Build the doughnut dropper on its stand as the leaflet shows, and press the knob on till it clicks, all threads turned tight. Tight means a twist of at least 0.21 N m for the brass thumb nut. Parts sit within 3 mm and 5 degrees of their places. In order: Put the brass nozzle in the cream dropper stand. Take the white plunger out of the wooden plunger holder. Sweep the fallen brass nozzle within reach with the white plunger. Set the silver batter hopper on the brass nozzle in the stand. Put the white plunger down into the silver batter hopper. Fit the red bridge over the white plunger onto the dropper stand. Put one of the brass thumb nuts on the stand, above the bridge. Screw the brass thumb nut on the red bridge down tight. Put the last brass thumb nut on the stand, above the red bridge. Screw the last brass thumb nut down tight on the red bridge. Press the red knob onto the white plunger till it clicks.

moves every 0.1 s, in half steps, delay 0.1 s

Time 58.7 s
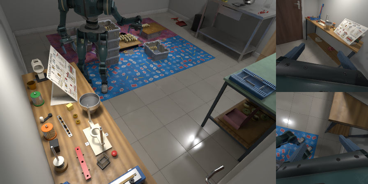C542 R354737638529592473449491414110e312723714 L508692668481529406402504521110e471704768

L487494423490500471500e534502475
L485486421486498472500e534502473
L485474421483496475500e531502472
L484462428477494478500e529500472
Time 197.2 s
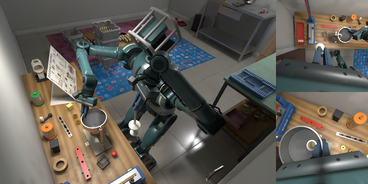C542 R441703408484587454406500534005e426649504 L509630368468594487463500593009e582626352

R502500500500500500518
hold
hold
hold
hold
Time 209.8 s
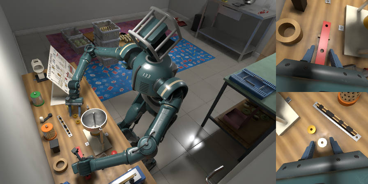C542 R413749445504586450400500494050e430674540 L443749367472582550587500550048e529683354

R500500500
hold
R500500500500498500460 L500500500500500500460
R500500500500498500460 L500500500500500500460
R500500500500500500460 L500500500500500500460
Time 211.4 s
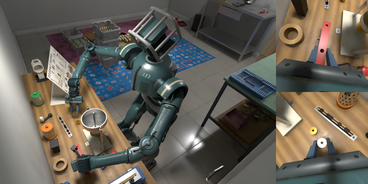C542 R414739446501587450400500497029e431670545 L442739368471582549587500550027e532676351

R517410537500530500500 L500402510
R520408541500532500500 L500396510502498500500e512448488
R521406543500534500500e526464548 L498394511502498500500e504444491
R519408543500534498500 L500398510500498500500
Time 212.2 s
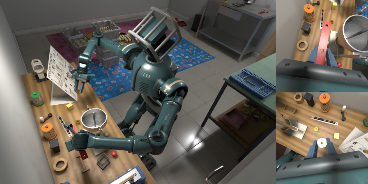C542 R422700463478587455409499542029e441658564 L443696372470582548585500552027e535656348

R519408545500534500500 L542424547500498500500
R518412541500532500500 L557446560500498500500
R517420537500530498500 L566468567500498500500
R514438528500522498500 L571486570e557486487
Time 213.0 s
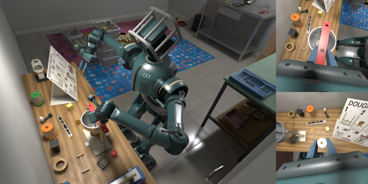C542 R428673476464587465429499570029e444652566 L468680397469582548584500555027e556650343

L534502530
L517502515
L505502505500500500500
L500500502
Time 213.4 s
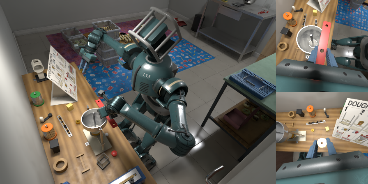C542 R428673476465587465429499570029e444652566 L475681403469582548584500554027e559650343

L500500500
hold
hold
L478502504
L455504509
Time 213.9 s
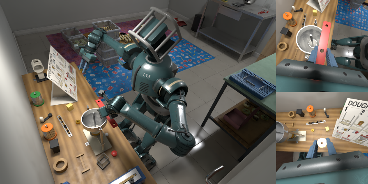C542 R428673476465587465429499570029e444652566 L473681403469582548584500555027e557650343

L430506516
L421508515e428492516
L437516512e442496515
L463520507
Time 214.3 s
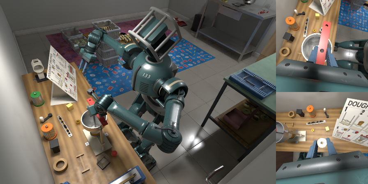C542 R427673476465587465429499570029e444652566 L459683406469582548584499554027e543649346

L484516503
hold
R500500500
hold
hold
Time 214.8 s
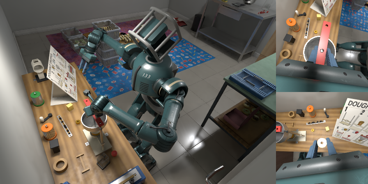C542 R428673476465587465429499570029e444652566 L457685407469582548584500554027e542650346

L500500500
L500504502
L500508502
L500510502
L502510500
L502512500
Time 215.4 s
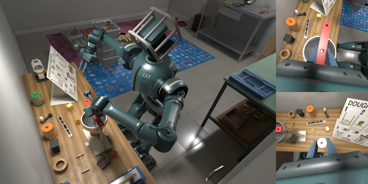C542 R428673476465587465429499570029e444652566 L457687407469582548584500554027e542651346

L500512500
L500512500
L500512500
L500512500
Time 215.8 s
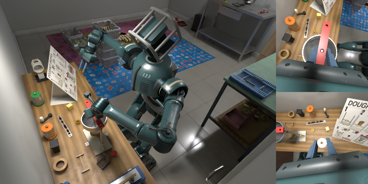C542 R428673476465587465429499570029e444652566 L457689407469582548584500554027e542652346

L500512500
L500512500
L500512500
L500510500
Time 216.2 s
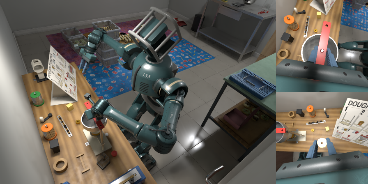C542 R428673476465587465429499570029e444652566 L457692407469582548584500554027e542653346

L502512500
L502512500500498500500
L500512500
L500510500
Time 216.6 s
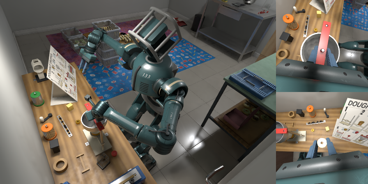C542 R428673476465587465429499570029e444652566 L457694407469582548584500554027e542654346

L500510500
L502512500
L502512500
L500512502
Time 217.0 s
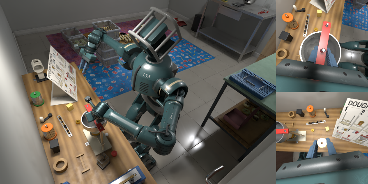C542 R428673476465587465429499570029e444652566 L457697407469582548584500555027e542655346

L500514500
L500500500500500500500
hold
hold
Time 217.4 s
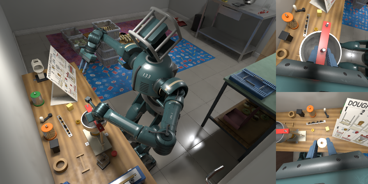C542 R428673476465587465429499570029e444652566 L457697407469582548584500555027e542655346

hold
hold
hold
L500500500500500500518
hold
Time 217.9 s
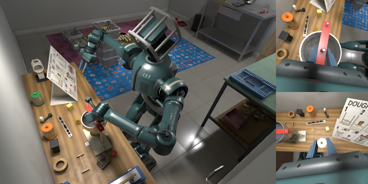C542 R428673476465587465429499570029e444652566 L457697407469582548584500554028e542655346

hold
hold
hold
hold
R508504480500492500500 L505478495
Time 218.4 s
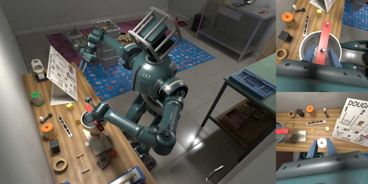C542 R428673476465587465429499570029e444652566 L457697407469582548584500555045e542655346

R516510458500484500500 L508456490500498500511
R526518432500476500500 L511442484500494498500
R533522416500470500500 L515446481499490494500
R537526405498464500500 L519464480498480490500
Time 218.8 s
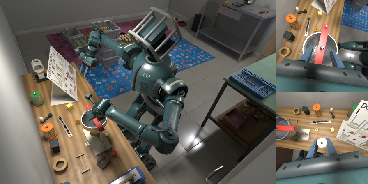C542 R433677463471587460418499558029e437651556 L459686404468583546582499558056e545651345

R536526403498462498500e461492426 L522486479496470489500
R538526403498462500500e464492419 L522496479495466487500
R539524405498464500500 L522498479495466485500
R537526407500464500500 L522500479495464485500
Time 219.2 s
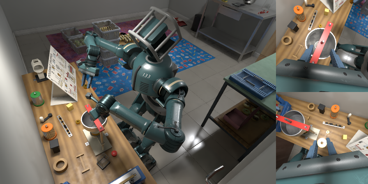C542 R440682446481587454407499537029e431649544 L463684400467586537568495573056e548647345

R534522414500468500500 L524498479495464487500
R526516436498476500500 L524498479495466487500
R516510458498484500500 L525498481493466485500
R508506480500492498500 L523498481493466485500e511476504
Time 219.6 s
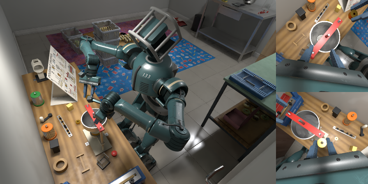C542 R446686429492587451401500516029e425651526 L469684395468592524543492590056e552643345

R502502491 L525498481495466485500e509474506
L525498481495464485500
L525498481495464487500
L527502483495466487500
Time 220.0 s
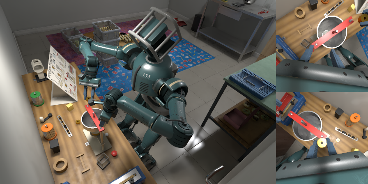C542 R447687428493587451401500514029e425651524 L474684391473596512518492598056e554638346

L527506483495466487500
L527514483494464489500
L528522484492462491500
L530532488493464493500
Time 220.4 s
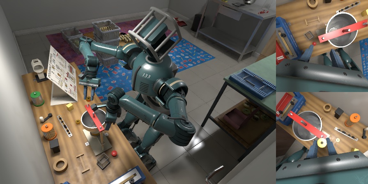C542 R447687428493587451401500514029e425651525 L480687387479598502491496600056e556637346

L531542490493464495500
L531552492491464498500
L531558494490462500500
L530560496490464502500e502506498
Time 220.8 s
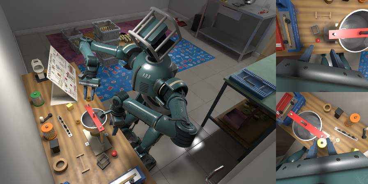C542 R447687428493587451401500514029e425651525 L487697385482598491465502593056e558639345

L528564497491464504500
L524562497489464504500
L518558499489464506500
L512554498489464508500
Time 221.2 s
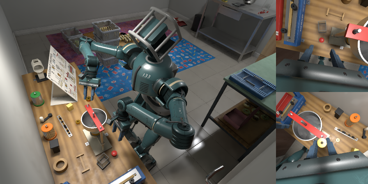C542 R447687428493587451401500514029e425651525 L492710384482596479441507581056e555641345

L506552499490464510500
L500548500490464510500
L496544501490464512500
L492540500489466514500e449518510
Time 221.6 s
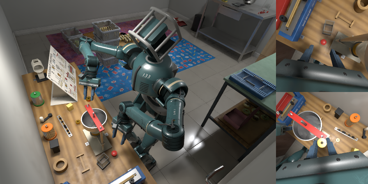C542 R447687428493587451401500515029e425651525 L492720384482593467422507562056e547646346

L492540500489466514500e447520512
L492538500491466514500e450524514
L492536500490470512500
L494526499492478510500
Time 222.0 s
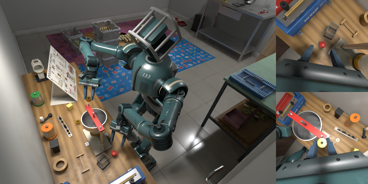C542 R447686428493587451401500514029e425651525 L490729384482588456409502541056e536651348

L496518501495484507500
L498510500
hold
L500500500500500500500
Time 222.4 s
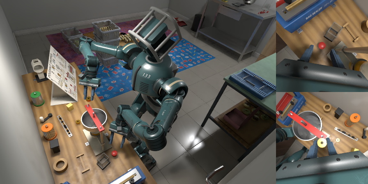C542 R447687428493587451401500514029e425651525 L490731384483587453406500535056e533653349

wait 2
R500500498
R499502494
R498502490
R498502488
R498502488
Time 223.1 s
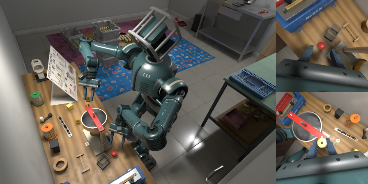C542 R446687426493587451401500514029e425651523 L490731384483587453406500535056e533653349

R500502488
R500502488
R498502490
R498502490
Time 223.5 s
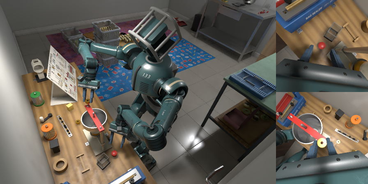C542 R446688423493587451401500514029e425652521 L490731384483587453406500535056e533653349

R498502488
R498502488
R498504492
hold
